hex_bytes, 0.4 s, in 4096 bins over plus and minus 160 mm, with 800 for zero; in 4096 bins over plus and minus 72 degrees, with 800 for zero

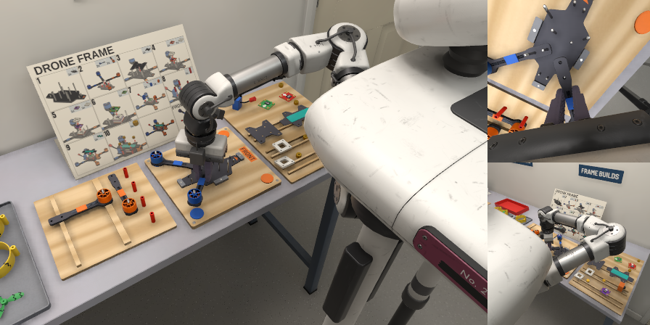R -82 730 698, 0 100 0, 98 0 -20, 14. Base. Camera 800, 2 70 71, 100 -2 0

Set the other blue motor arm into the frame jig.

7FC802882800800800FFB800800800
